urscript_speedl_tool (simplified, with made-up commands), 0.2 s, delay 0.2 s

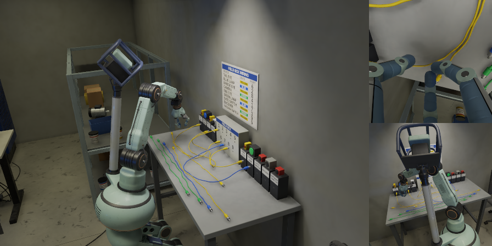R -84 815 2034, 8 97 24, -100 7 3, 20, tips 0 -34 146, 9 5 147, -9 5 147. Base. Camera 937, -3 37 93, 100 7 0

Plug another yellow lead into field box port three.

speedl(in_tool([-0.155, 0.118, 0.117, -0.15, -0.03, -0.54]), a=5)
rq_move(219)
set_thumb([0.000, 0.000, 0.000])
set_index([0.000, 0.000, 0.000])
set_middle([0.000, 0.000, 0.000])
set_base([0.000, 0.000, 0.00])
